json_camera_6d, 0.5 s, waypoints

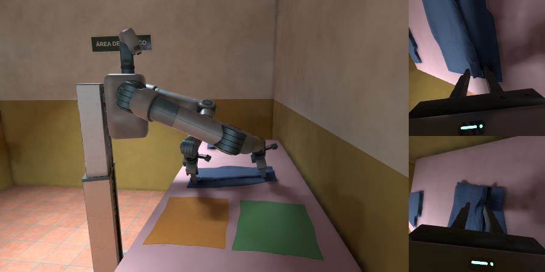R 329 198 1429, 28 61 74, 4 76 -64, 42. L -48 220 1364, 8 64 76, -8 76 -64, 42. Base. Camera 1371, -2 -98 -22
{"right": {"position": [0.329, 0.198, 1.429], "rotation": [0.958, -0.214, -0.192, 0.041, 0.764, -0.644], "gripper": 0.042}, "left": {"position": [-0.048, 0.220, 1.364], "rotation": [0.993, 0.010, -0.115, -0.082, 0.764, -0.639], "gripper": 0.042}, "base": [0.000, 0.000, 0.000]}

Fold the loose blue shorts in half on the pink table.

{"right": {"position": [0.307, 0.152, 1.373], "rotation": [0.958, -0.214, -0.190, 0.043, 0.764, -0.644], "gripper": 0.048}, "left": {"position": [-0.054, 0.172, 1.307], "rotation": [0.994, 0.011, -0.113, -0.081, 0.764, -0.640], "gripper": 0.048}, "base": [0.000, 0.000, 0.000]}
